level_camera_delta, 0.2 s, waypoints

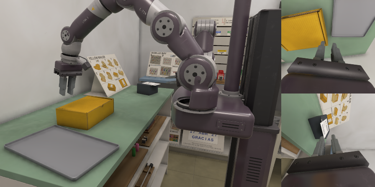R 193 243 1359, -79 21 58, -17 -98 12, 24. L -298 198 797, -19 98 8, -63 -6 -78, 24. Base. Camera 1161, 1 24 97, 100 -2 0

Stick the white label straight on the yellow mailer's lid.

R484522510507500509500 L500500501 B500500500
